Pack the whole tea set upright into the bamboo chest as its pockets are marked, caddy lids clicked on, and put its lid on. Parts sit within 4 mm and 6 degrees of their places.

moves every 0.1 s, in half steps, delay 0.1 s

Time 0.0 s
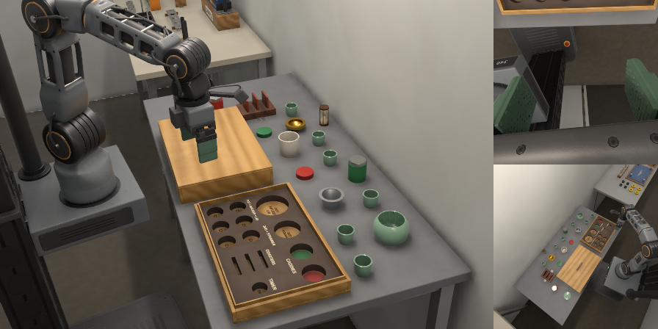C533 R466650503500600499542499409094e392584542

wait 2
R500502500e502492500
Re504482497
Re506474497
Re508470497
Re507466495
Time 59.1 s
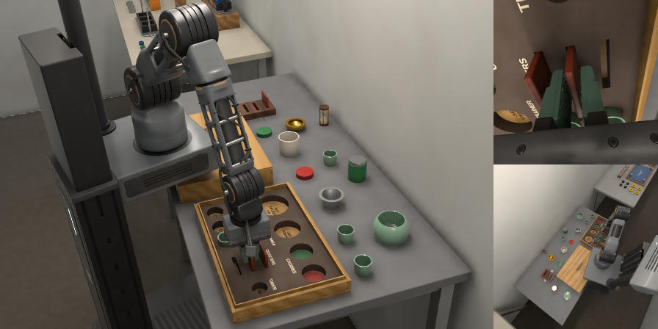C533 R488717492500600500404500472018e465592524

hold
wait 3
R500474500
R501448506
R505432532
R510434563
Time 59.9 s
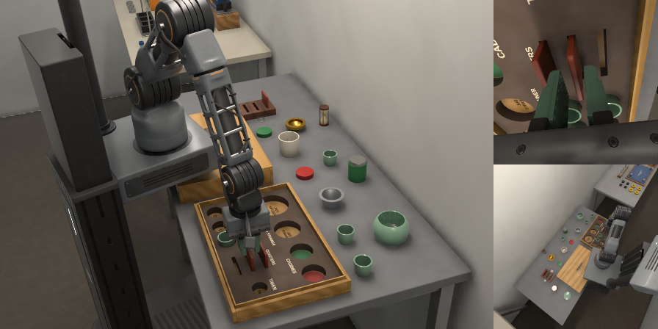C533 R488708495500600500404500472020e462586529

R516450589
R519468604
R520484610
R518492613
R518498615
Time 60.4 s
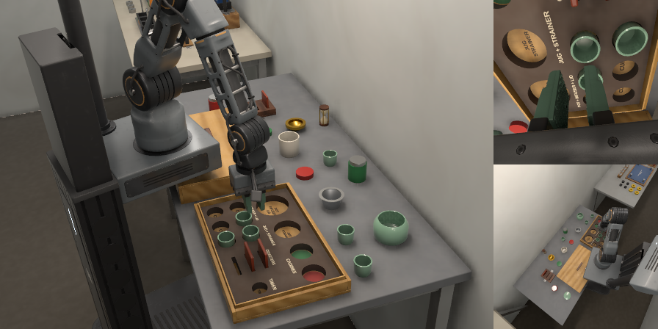C533 R492700519500600499404500472020e461577544

R520500614
R520500614
R518500615
R516500615
R516502615
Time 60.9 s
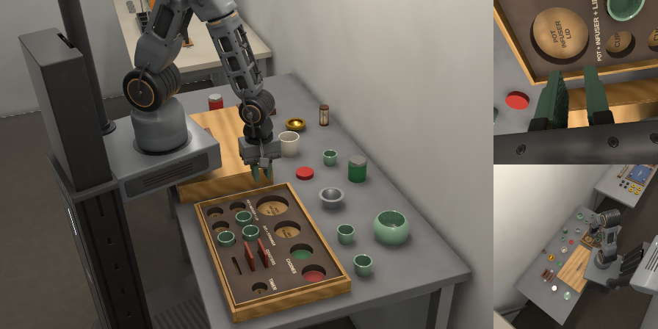C533 R497700549500600499404500472020e464573559

R516502615
R512500615
R510500616
R508502616
R506502616
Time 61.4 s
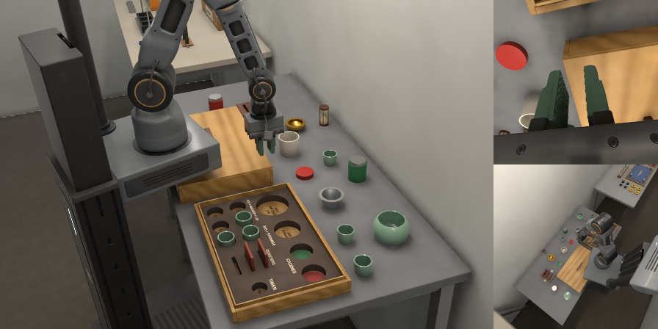C533 R500700580500600499404500472020e465572575

R505500617
R505500617
R503502617
R502502615
R503502617
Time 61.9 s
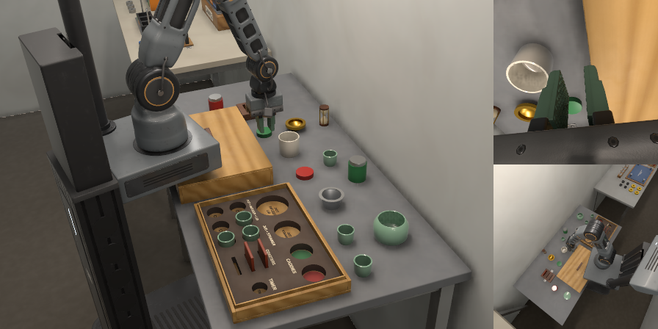C533 R500700613500600500404500472020e466575593

R505500617
R505500617
R505502619
R503502619500500502500
R503502617
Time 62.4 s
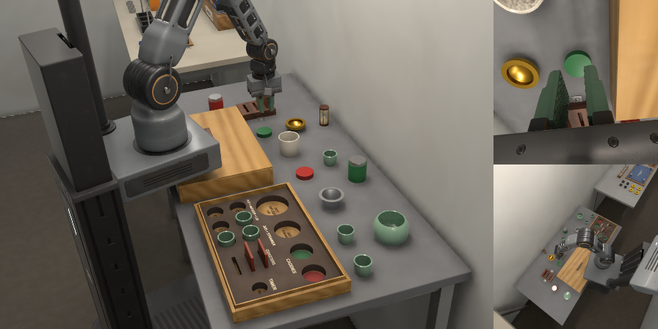C533 R500700644500600499404500472020e466582608

R504502615
R505502617
R503502617
R502506615
R504510613
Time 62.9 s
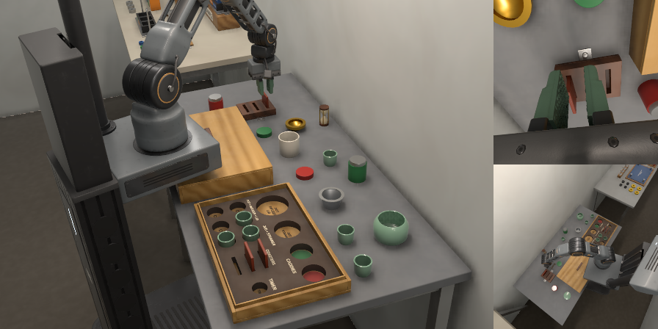C533 R501700672500600499404500472020e466590620

R504516611
R502522603
R502530573
R503534542
R503522518
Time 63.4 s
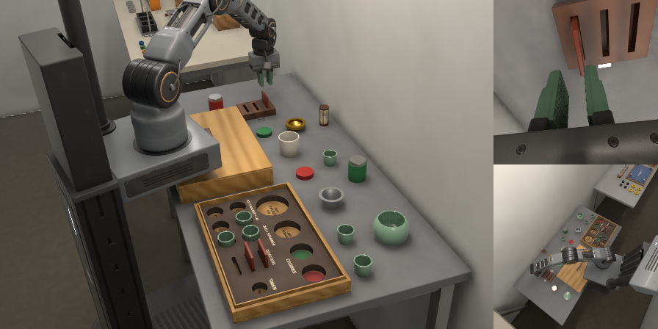C533 R501705697500600499404499472020e467608634

hold
hold
hold
R497512484
R493524471
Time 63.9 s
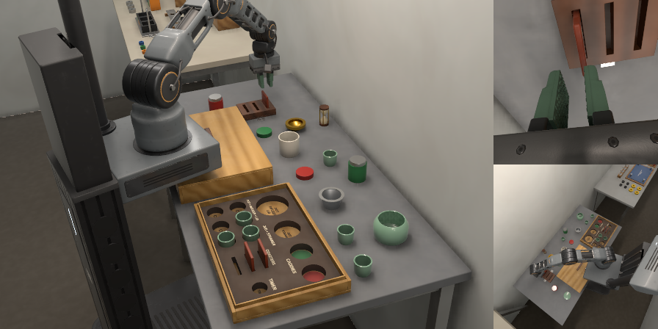C533 R501708697500600500404500472020e467611635

R494536473
R497542482
R499540492500502500500
R500528498
hold
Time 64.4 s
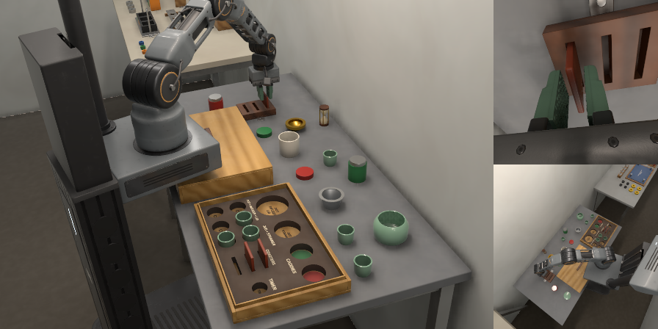C533 R500717693500600500404500473020e468613636

R500504500
R500500500500500500486
hold
hold
hold
hold
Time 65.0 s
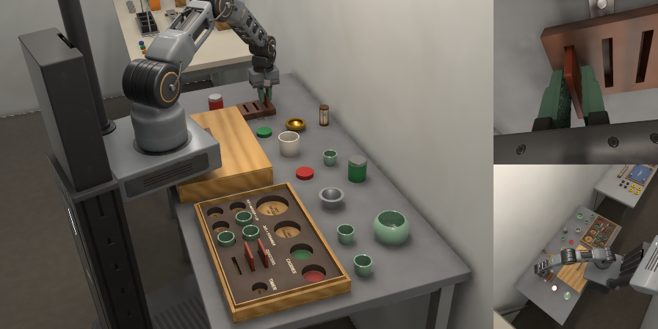C533 R500718693500600500404500473007e469614636

hold
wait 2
R500474500
R499444496
R499420480
R499412458
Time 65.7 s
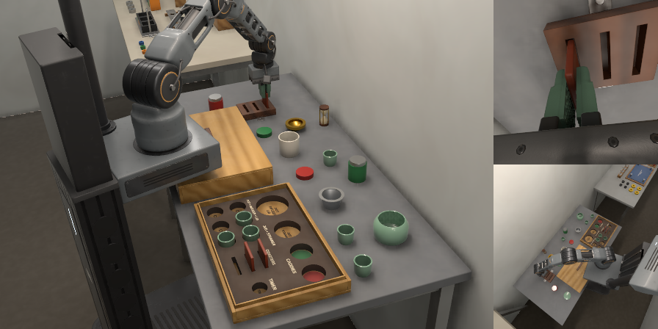C533 R500712692500600500404500473006e468610635

R501424431
R499442407
R497464393
R498478387
R498490385
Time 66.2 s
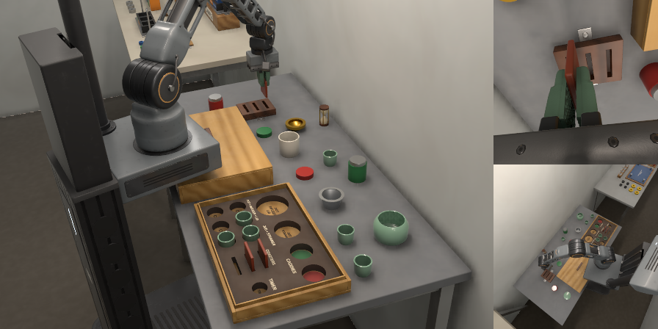C533 R500694670500600500404500473006e464586617

R498498385
R498500385
R498500385
R498500385
R498502385
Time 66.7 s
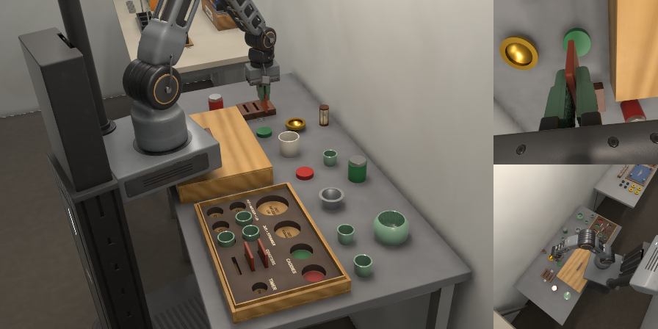C533 R499693642500600500404500473006e463578604

R498502385
R498500385
R500500385
R500502385
R498502385
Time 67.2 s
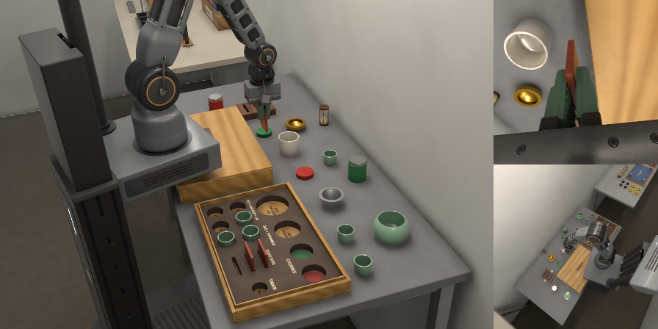C533 R499693612500600500404500473006e461572589

R498500385
R497500383
R495500383
R494500384
R490500384500498498500
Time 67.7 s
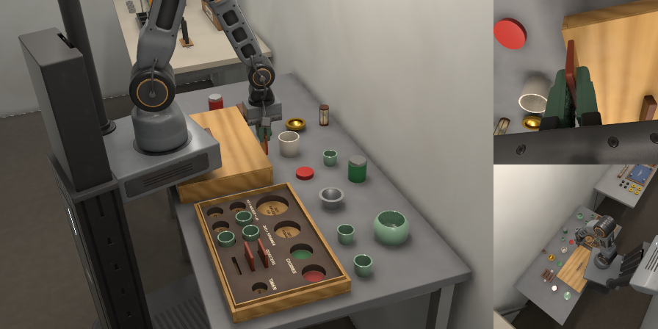C533 R498694578500600501404500473006e458569574

R486502385
R481502383498500500500
R478500386
R472500387
R470500387
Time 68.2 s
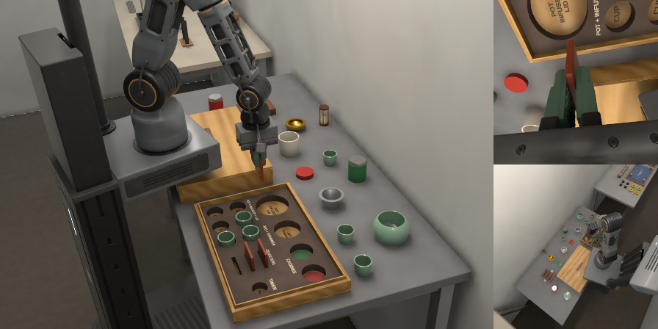C533 R494694551500600501404500473006e457569564

R470502387
R468502388
R466500388
R466500386
R468502388
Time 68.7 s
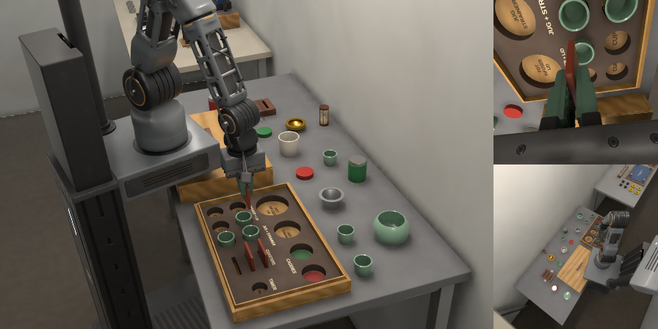C533 R485694518500600501404500473006e454572548

R468506388
R468516392
R474544413
R482570438
R491572467
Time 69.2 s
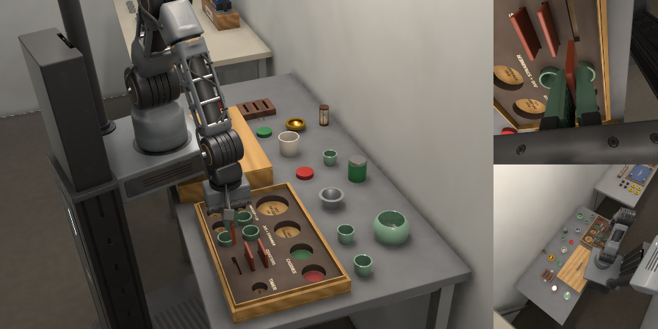C533 R478698494500600500404500473006e453578535

R496556486
R500530498
hold
hold
hold
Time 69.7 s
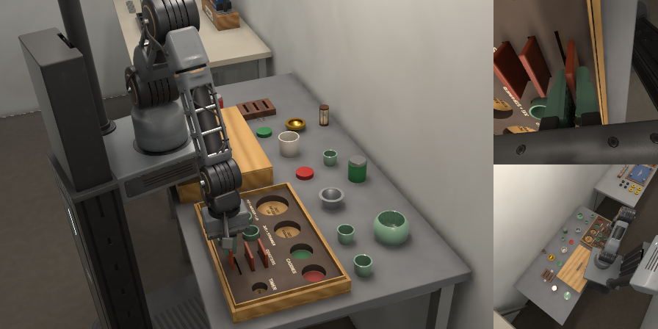C533 R477709490500600500404500473006e457586526

R502502500
R508504499
R512504498
R512502498500498500500
R510502498
R510504498
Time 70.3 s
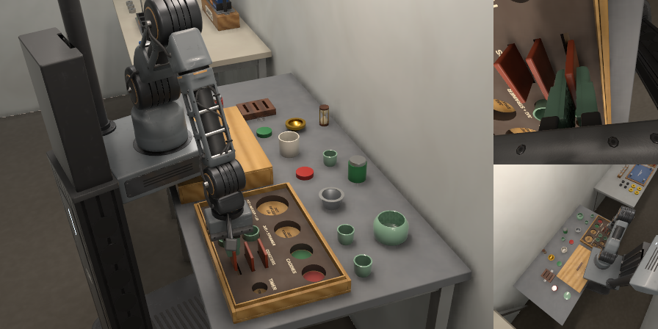C533 R479710490500600500404500472006e458587525

R508506499
R504508499
R502510500
R500512500
R500512500
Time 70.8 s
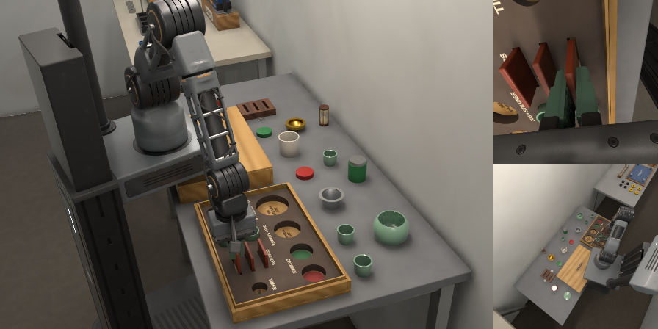C533 R481712489500600500404500472006e459588524

R500510500
R500510500
R500512500
R500512500
R500510500
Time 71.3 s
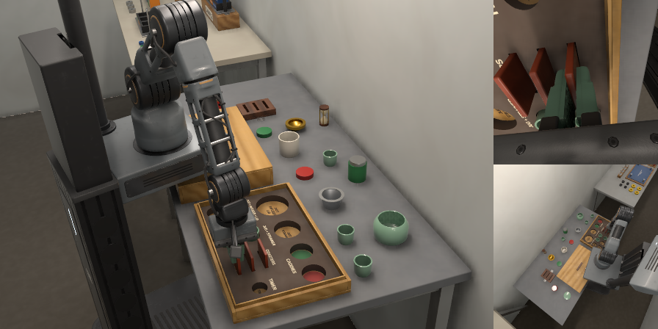C533 R481715489500600500404500472006e460590523

R500510500
R500508500
hold
R500500500
hold
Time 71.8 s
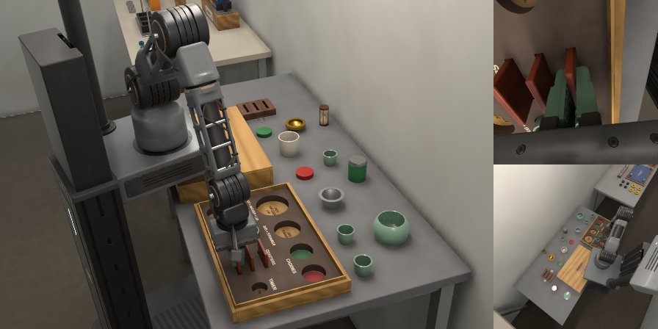C533 R481717489500600500404500472006e461592521

R500500500500500500514
hold
hold
hold
hold
hold
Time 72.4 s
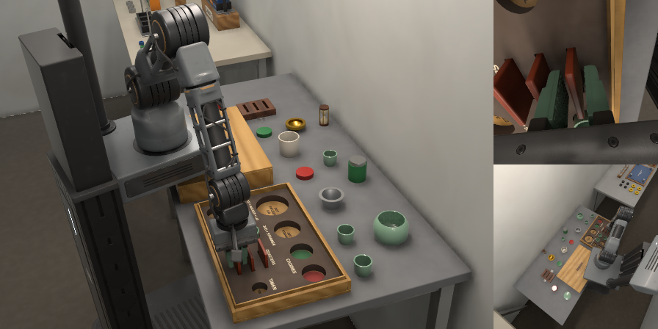C533 R481717489500600500404500472020e461592521

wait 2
R500474500
R501448504
R507430517
R514428538500496500500
R527446565500488500500
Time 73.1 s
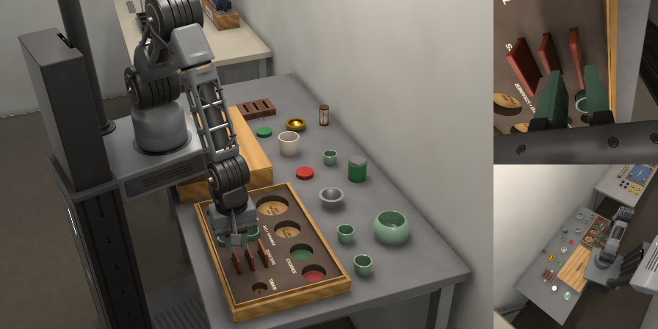C533 R482706492500600500404500472020e458585527

R534468588500480500526
R540486599500474500500
R540496601500472498500
R541500603498470498500
R541500603498470498500
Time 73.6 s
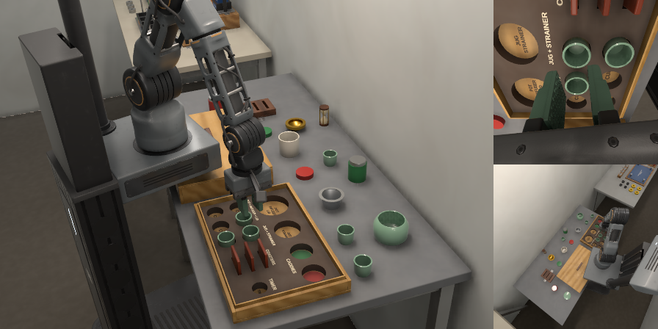C533 R491700516501600499412500453031e460576543

R543502603497470496500
R543502603497472496500
R543502605497470496500
R541502603497470496500
R541500603497470494500
